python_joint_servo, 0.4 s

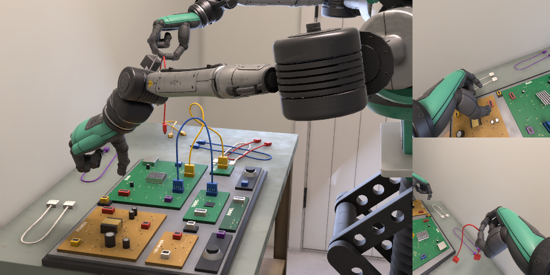R joints 90 66 -82 108 94 -30 9, 565 -135 236, 19 43 -88, 79 47 40, 0, tips 18 39 107, 20 51 108, 6 45 63, -10 43 56, -22 42 51. L joints 103 73 -108 110 70 -37 59, 544 243 119, 4 -37 -93, -100 -7 -1, 32, tips 15 -14 124, 15 -79 125, 6 -44 74, -10 -40 66, -21 -39 59. Torso joints 246. Base. Camera 111 1153 514, 25 -91 -32, -97 -26 0
right.servo_j([1.567, 1.148, -1.429, 1.881, 1.639, -0.529, 0.162])
right.gripper.move(0.000)
right.move_thumb(0.018, 0.039, 0.107)
right.move_index(0.020, 0.051, 0.108)
right.move_middle(0.006, 0.045, 0.063)
right.move_ring(-0.010, 0.043, 0.056)
right.move_little(-0.022, 0.042, 0.051)
left.servo_j([1.796, 1.267, -1.894, 1.919, 1.214, -0.646, 1.027])
left.gripper.move(0.032)
left.move_thumb(0.015, -0.014, 0.124)
left.move_index(0.015, -0.079, 0.125)
left.move_middle(0.006, -0.044, 0.074)
left.move_ring(-0.010, -0.040, 0.066)
left.move_little(-0.021, -0.039, 0.059)
torso.move(0.246)
base.move(0.000, 0.000, 0.000)

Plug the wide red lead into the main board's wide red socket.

right.servo_j([1.446, 0.878, -1.298, 1.727, 1.921, -0.548, -0.255])
right.move_thumb(0.018, 0.047, 0.103)
right.move_index(0.021, 0.043, 0.103)
right.move_ring(-0.010, 0.044, 0.056)
right.move_little(-0.021, 0.042, 0.051)
left.servo_j([1.793, 1.247, -1.909, 1.919, 1.182, -0.637, 1.068])
left.move_thumb(0.015, -0.015, 0.124)
left.move_ring(-0.010, -0.041, 0.066)
torso.move(0.249)
